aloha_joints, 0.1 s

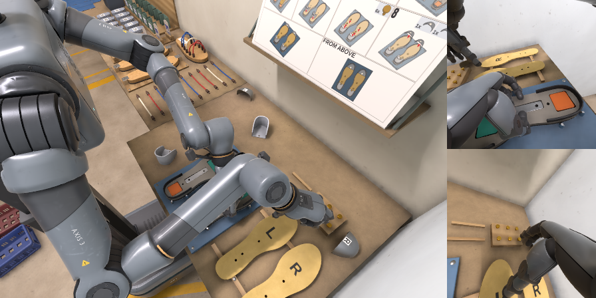R joints -15 32 7 120 11 -77 40, 453 -461 937, 0 0 -100, 83 -56 0, 96, tips 17 -12 122, 29 104 124, 6 95 125, -13 40 66. L joints 62 -2 -85 80 71 -44 21, 302 -306 880, -41 0 -91, -21 97 9, 12, tips 17 -26 107, 26 -66 109, 6 -44 75, -13 -40 66. Torso joints 739. Base. Camera 199 -577 1529, 27 54 -79, 86 -51 -6
[1.078, -0.030, -1.488, 1.397, 1.239, -0.769, 0.364, 0.13, 0.017, -0.026, 0.107, 0.026, -0.066, 0.109, 0.006, -0.044, 0.075, -0.013, -0.040, 0.066, -0.257, 0.560, 0.130, 2.102, 0.196, -1.339, 0.702, 1.00, 0.017, -0.012, 0.122, 0.029, 0.104, 0.124, 0.006, 0.095, 0.125, -0.013, 0.040, 0.066, 0.739, 0.000, 0.000, 0.000]

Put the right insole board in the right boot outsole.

[1.078, -0.031, -1.489, 1.396, 1.239, -0.769, 0.364, 0.13, 0.017, -0.027, 0.107, 0.026, -0.067, 0.109, 0.006, -0.044, 0.075, -0.013, -0.040, 0.066, -0.257, 0.560, 0.130, 2.102, 0.196, -1.339, 0.702, 1.00, 0.017, -0.013, 0.122, 0.029, 0.106, 0.124, 0.006, 0.107, 0.124, -0.013, 0.040, 0.066, 0.739, 0.000, 0.000, 0.000]
